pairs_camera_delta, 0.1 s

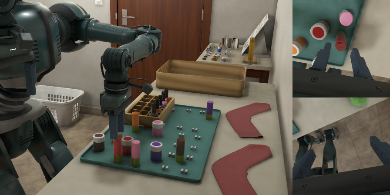R -293 -1 737, -2 94 33, -46 29 -84, 110. L -83 96 974, -2 94 33, -30 31 -90, 40. Base. Camera 520, 2 -94 -33

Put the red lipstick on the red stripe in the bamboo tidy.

R: position x=+0 y=+0 z=+0 | L: position x=+1 y=+4 z=+3
